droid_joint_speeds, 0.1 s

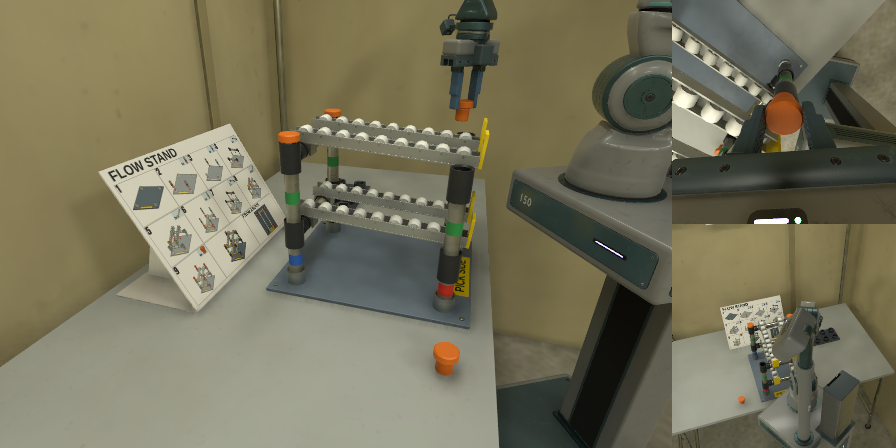R joints 33 -5 -20 136 -2 48 23, 235 -237 1094, 1 -1 -100, -96 -26 -1, 38. Torso joints 590. Base. Camera 680 560 1227, -19 -88 -43, -98 21 0

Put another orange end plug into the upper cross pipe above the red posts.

[-0.02, -0.11, 0.04, 0.18, -0.05, -0.07, 0.10, 0.75, 0.000, 0.000, 0.000, 0.00]
